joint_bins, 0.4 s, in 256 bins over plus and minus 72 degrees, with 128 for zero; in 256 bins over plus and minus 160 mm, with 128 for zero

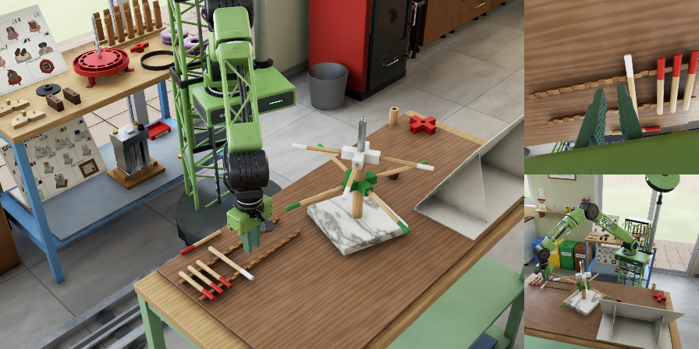R joints 18 49 77 0 53 -40, 965 -291 900, 0 0 -100, 38 -92 0, 18. Torso joints 588. Base. Camera 2073 -717 1972, -75 31 -58, 41 91 -4

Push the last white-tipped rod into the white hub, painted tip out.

128 128 128 128 128 128 43 128 128 128 123
